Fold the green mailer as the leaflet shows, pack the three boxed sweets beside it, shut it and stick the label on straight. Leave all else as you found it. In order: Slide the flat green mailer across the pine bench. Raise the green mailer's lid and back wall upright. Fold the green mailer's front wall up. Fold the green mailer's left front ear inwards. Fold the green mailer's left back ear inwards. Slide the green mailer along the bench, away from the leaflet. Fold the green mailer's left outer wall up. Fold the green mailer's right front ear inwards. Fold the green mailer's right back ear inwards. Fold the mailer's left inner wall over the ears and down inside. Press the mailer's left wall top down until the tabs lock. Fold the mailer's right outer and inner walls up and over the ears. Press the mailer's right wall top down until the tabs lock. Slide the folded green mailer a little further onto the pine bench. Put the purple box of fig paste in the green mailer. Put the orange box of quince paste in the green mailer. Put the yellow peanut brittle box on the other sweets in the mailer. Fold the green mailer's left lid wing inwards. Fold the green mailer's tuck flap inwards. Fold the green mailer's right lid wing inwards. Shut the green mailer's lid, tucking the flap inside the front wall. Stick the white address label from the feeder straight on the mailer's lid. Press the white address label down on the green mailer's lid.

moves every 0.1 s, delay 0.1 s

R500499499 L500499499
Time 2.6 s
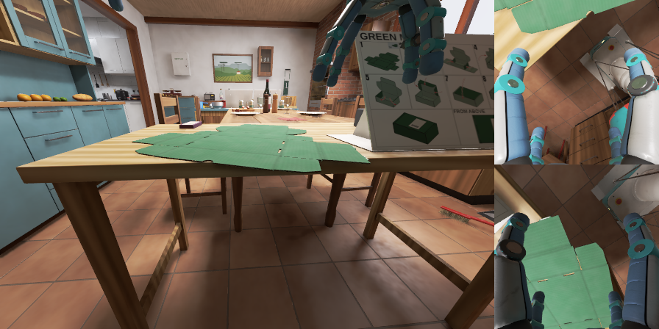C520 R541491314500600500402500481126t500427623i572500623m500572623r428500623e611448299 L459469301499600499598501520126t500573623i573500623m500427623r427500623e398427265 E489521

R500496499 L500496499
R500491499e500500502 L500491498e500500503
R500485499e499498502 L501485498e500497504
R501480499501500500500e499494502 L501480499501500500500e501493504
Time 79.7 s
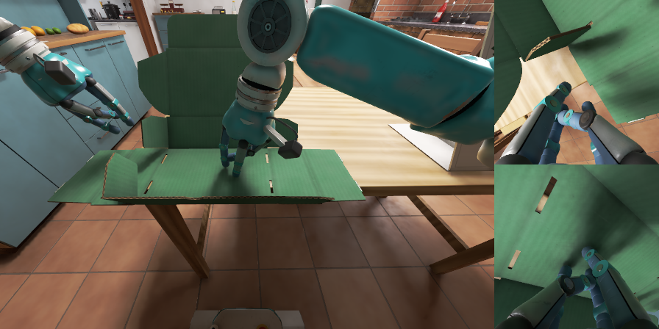C542 R496555310479598504404479516000t500520611i518500631m500525631r482500631e573517281 L431543326537590522521515403000t500482612i519500631m500475631r480500631e382519254 E500543

Rm500497499 Lt500569517i545500495m500457495r453500494
Lt500573503i541500491m500461491r464500493
Lm500474492
Lr486500494
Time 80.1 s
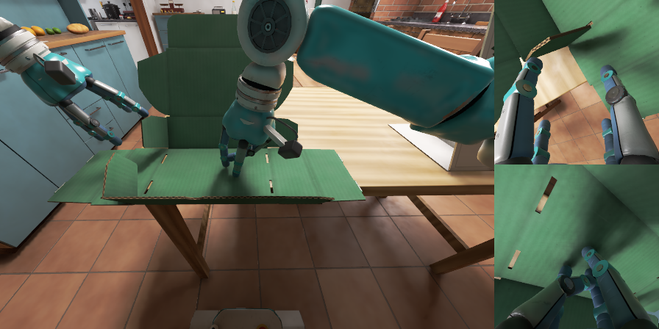C542 R496555310479598504404479516000t500520611i518500631m500524631r482500631e573517281 L431543326537590522521515403108t500556630i563500627m500434627r438500628e382519254 E500543

Lt500509495
Lt500505497
L493496494502502498500t500495498i493500500m500508500r506500499
Rm500497500 L481491483507505494500t500490499i489500500m500512500r512500500
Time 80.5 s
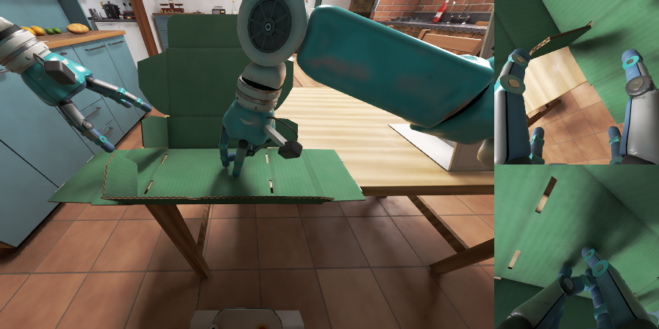C542 R496555310479598504404479516000t500520611i518500631m500524631r482500631e573517281 L431542326537590522521515403126t500572624i572500623m500427623r429500623e382519254 E500543

L473489474510507491500t500489499i489500499m500511499r512500500
L472489471511508489500t500491499i490500499m500510499r511500499
L473491470511508489500t500493500i490500500m500511500r511500500
L474494468511507489500t500495500i488500500m500512500r512500500
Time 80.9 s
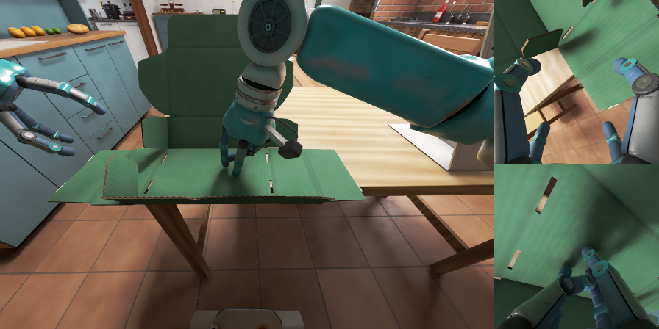C542 R496555310479598504404479516000t500520611i518500631m500525631r482500631e573517281 L420538315552580530514527405103t500558623i558500623m500441623r444500623e374520237 E500543

L475499466510507488500t500495500i488500500m500512500r512500500
L477503465510507488500t500494500i489500500m500511500r512500500
Rm500497499 L479507463510506488500t500493500i495500500m500510500r505500500e512511450
L482512461510505487500t500492500i495500500m500505500r505500500
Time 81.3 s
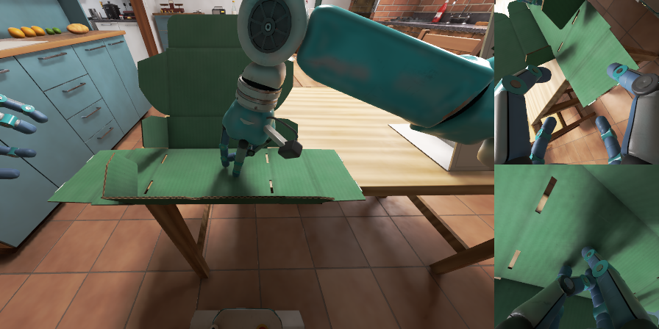C542 R496555310479598504404479516000t500520611i518500631m500525631r482500631e573517281 L410538300567564536510540409083t500552623i545500623m500455623r457500623e372522214 E500543

L487519460510504486500t500491500i496500500m500504500
L492525460509503487500t500499500i499500500m500501500r501500500
L499530463509502487500t500495499i487500498m500513498r512500498
L506535467509502487500t500497500i498500500m500501500r501500500
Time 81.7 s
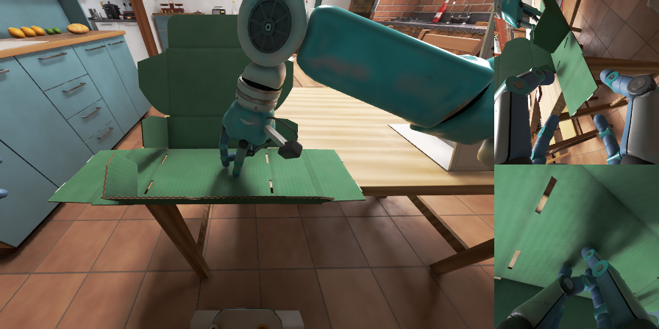C542 R496555310479598504404479516000t500520611i518500631m500524631r482500631e573517282 L406549280581541541517552416070t500544623i540500623m500461623r461500623e386529190 E500543

L514537473509501487500t500492499i491500498m500508498r508500498
L521538479509499487500t500498501i504500501m500495501r495500501
Ri499500500m500497500r502500500 L528536488509499487500t500499500
L533532497510499488500i505500501m500495501
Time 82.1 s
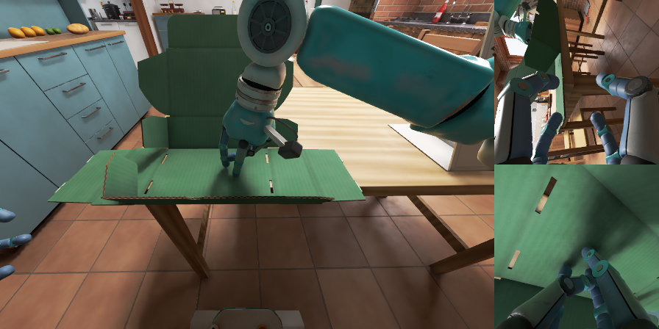C542 R496555310479598504404479516000t500520611i518500631m500524631r482500631e573517282 L413563271587520546527558423061t500539623i536500623m500464623r464500623e397533185 E500543

L536525506512499488500
Rr503500499 L537518513512499489500
Rr505500499 L537512518513499490500
Ri501500500r504500499 L536506522514500491500
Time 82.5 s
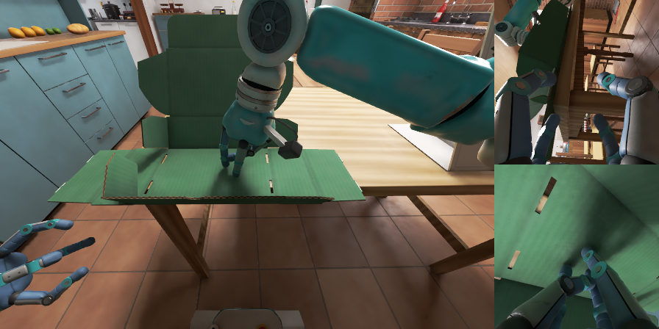C542 R496555310479598504404479516000t500520611i517500631m500525631r483500631e573517281 L429573274587496548539565435065t500539623i540500623m500461623r460500623e411541191 E500543

Rr503500499 L528500522510500493500
Rm500497499r500500499 L515495517504500497500
R501504500i501500500r501500499 L505493512501500500500
Rr494500501 L502492511
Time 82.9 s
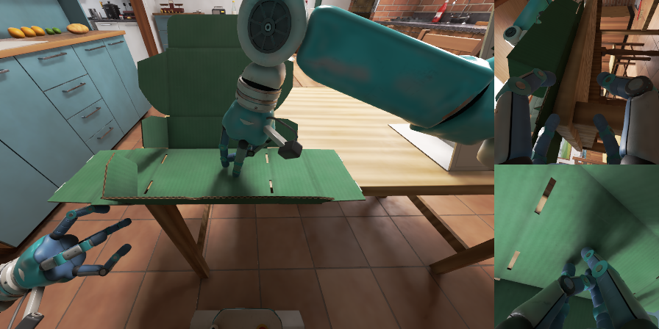C542 R496555310479598503404479516000t500520611i517500630m500525631r489500629e573517281 L439573283587483547544570443065t500539623i540500623m500461623r460500623e418545201 E500543

L498487508498501503500
Ri502500500 L492478503495502509500
L489472499494504513500
Ri501500500 L491470498494506514500
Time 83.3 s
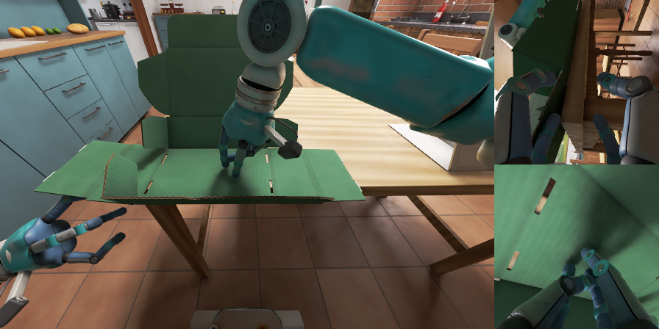C542 R496555310479598503404479516000t500520611i517500630m500524631r488500630e573517282 L437564285589496545534571438064t500539623i540500623m500462623r460500623e414543198 E500543

Ri499500500m500497499 L494472499495508514500m500498500
L497476500498510514500m500497500
L498479502501511514500
Ri500500501m500497500 L499481503503511513500m500496500
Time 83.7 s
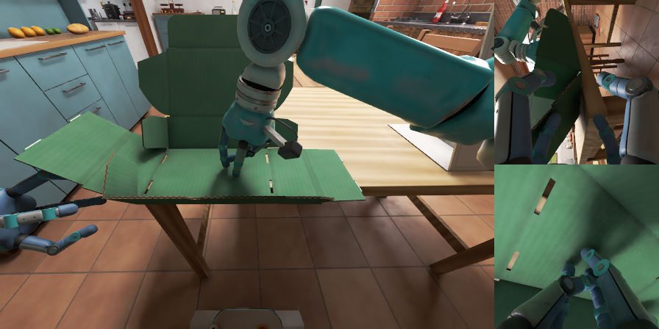C542 R496555309479598503404479516000t500520611i517500630m500524630r488500630e573517281 L435554285593518531509573432063t500539623i540500623m500462623r460500623e402540199 E500543

L500482504504512512500m500496500
Ri503500501 L501483506505512512500m500496500
Ri500500499 L503483510505513511500m500496501
Ri504500500 L506482515506514510500m500496501
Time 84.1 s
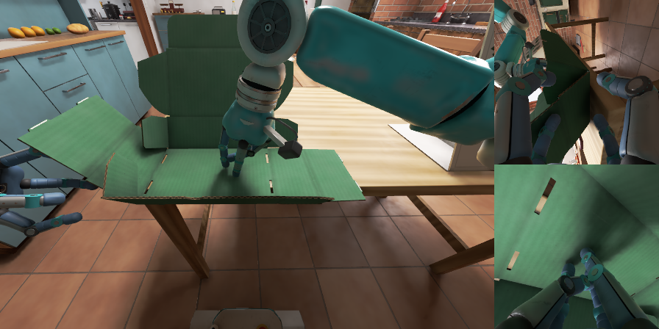C542 R496555310479598503404479516000t500520611i516500631m500524631r488500630e573517281 L435548287593532518486576437064t500539623i540500623m500461623r460500623e395538205 E500543

L511482517505512509500m500496501
Ri505500501r494500501 L516483516502509508500
Ri506500500m500497499r493500501 L520484514498505506500
Ri506500500 L525485512495501504500
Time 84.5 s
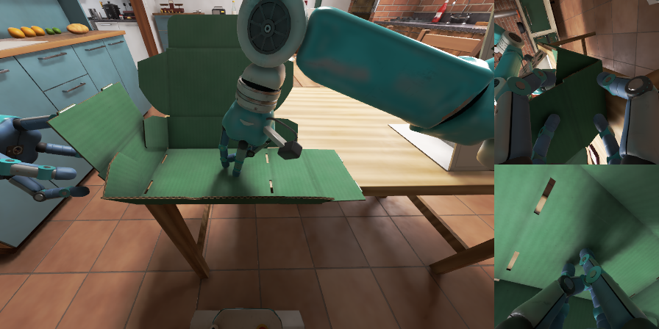C542 R496555310479598503404479516000t500520611i515500630m500524631r488500630e573517281 L442540294590544503466575443066t500539623i540500623m500460623r460500623e389535223 E500543

Ri506500500r492500501 L521489508496499503500m500497500
Ri507500500r491500501 L510494504498499501500
Ri507500500r491500501
Ri508500500r490500500 L501499500
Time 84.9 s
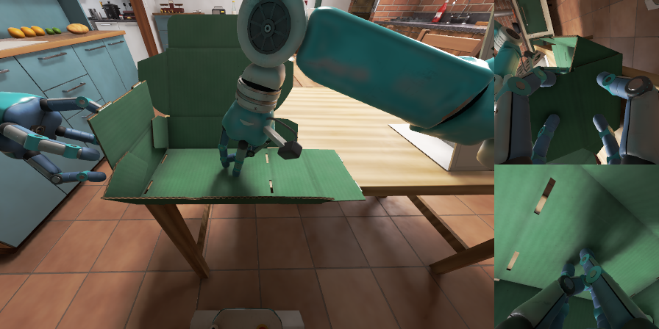C542 R496555310479598503404479516000t500520611i515500630m500524630r487500630e573517281 L447538297589546503465572440067t500539623i540500623m500459623r460500623e390535228 E500543

hold
Ri508500499r490500500 Lm500498500
Ri506500499r491500500 L493499499m500499500
Ri511500501r493500501 L481498499500500501500
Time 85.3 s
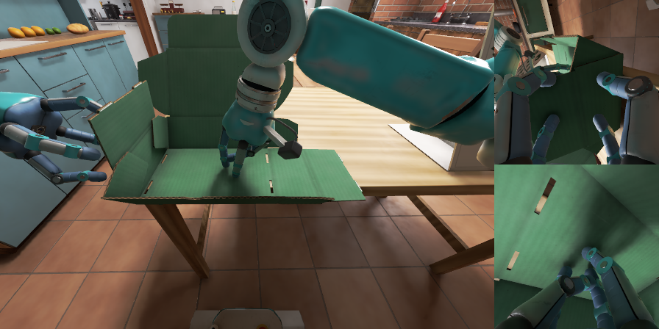C542 R496555310479598503404479516000t500520611i518500629m500524630r483500629e573517281 L447538297589546503465572440067t500539623i540500623m500459623r460500623e390535228 E500543

Ri505500501m500497500 L472499499500500503500e490494497
Ri504500502r494500502 L470501499499500503500m500501500
Rr494500503 L471503499499500504500
L471505499499500505500
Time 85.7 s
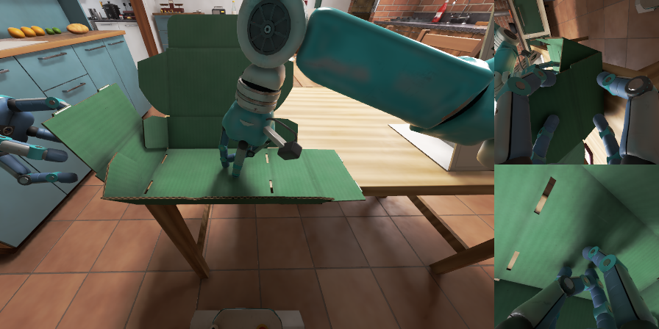C542 R496555310479598503404479516000t500520611i519500629m500525631r482500628e573517281 L435538296587549502462570439067t500539623i540500623m500459623r460500623e386533226 E500543

Ri504500502 L478504500499500504500m500501500
Rr490500503 L490502500
Ri503500502m500497499r491500502
Rr492500502 L500499500
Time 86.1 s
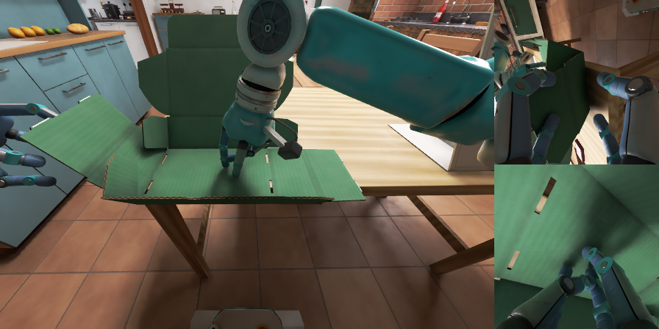C542 R496555310479598504404479516000t500520611i518500630m500525631r483500630e573517281 L427540296585553502459568439066t500539623i540500623m500460623r460500623e381530226 E500543

Rr493500502
Rr493500502
R501503500i503500501r494500502 L499498499500499501500
R501498500i504500501 L490491495497498503500
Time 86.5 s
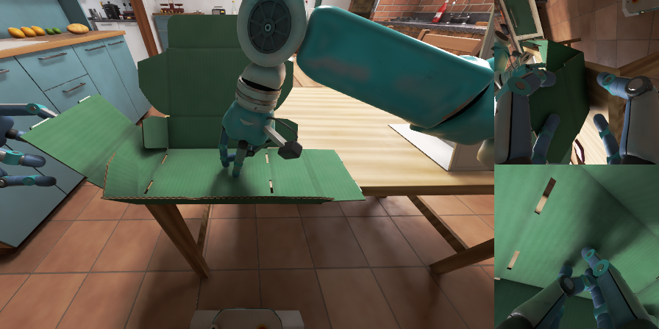C542 R496555310479598504404479516000t500520611i518500630m500524631r483500630e573517281 L427540296585553502459567438066t500539623i540500623m500460623r460500623e381530225 E500543

R501492500 L480483491495497505500
R501484500i501500500m500497500 L476479489494496506500
R504480498500501501500i498500500r503500499 L478477489493496506500e474475493
R522482493497506503500r505500499 L482475491493496507500e473472495
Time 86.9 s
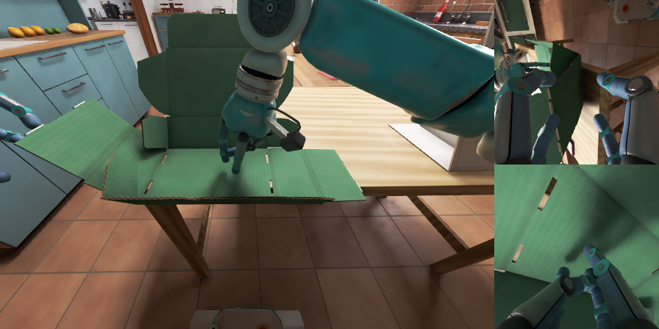C542 R497549309479598504404478517000t500520611i520500631m500525631r478500632e573515283 L418532291580560502458558430066t500539623i540500623m500460623r460500623e373522222 E500543

R541486488493512505500 L486473493494495508500
R548489484491515507500 L493472496494495508500
R547491483491515507500e547509477 L499472499494496508500
R544493483491514506500i499500499m500497499e549502478 L507474503495496509500
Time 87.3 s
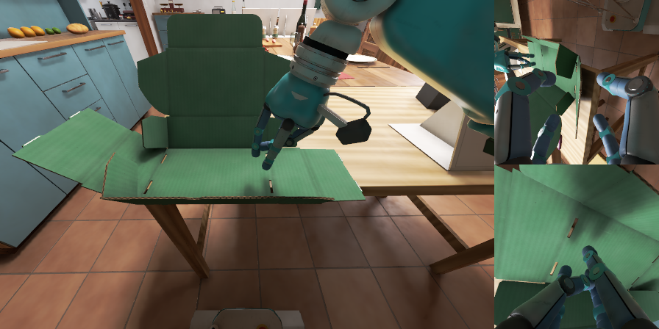C542 R516544303470595497412473539000t500520611i519500631m500525631r482500631e592520275 L414520290572570501457545422066t500539623i540500623m500460623r460500623e365512225 E500543

R543495483491514506500 L516476506496496510500
R541496482490514507500 L523480509497497509500
R538497481490514507500i501500500 L526485510498498508500
R535499482490514506500 L529490511499499508500
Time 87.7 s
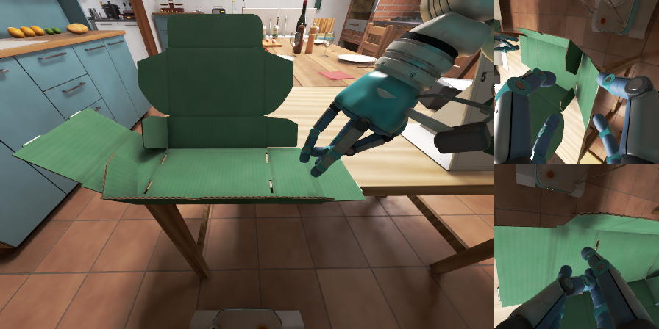C542 R531543296460591492424472558000t500520611i517500630m500524631r482500631e606521265 L421513293562578500455536418066t500539623i540500623m500460623r460500623e363506233 E500543

R533500482490513506500 L531494511500500508500
R530501482490513506500 L531497512501500508500
R527502482490514506500 L531500511501500508500
R525503483489514506500 L530504510501501508500
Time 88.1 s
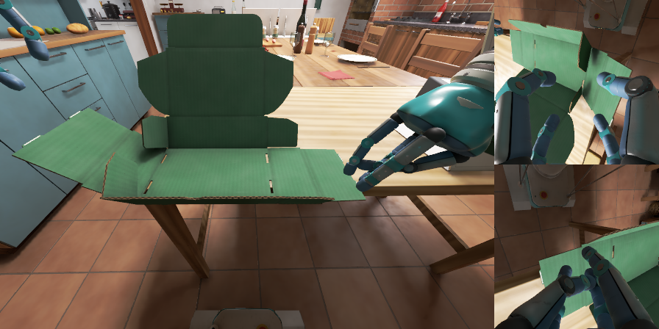C542 R545543288450586488440476577000t500520611i518500630m500524631r482500631e619522249 L434511299552585500451530418066t500539623i540500623m500460623r460500623e366501249 E500543

R522503484489514506500m500497500 L530507510501501508500
R518504485490514506500 L530510510501501508500e516492529
R516505485490514506500 L529512509501502508500e517493527
R512505485490514506500 L527514507501502508500
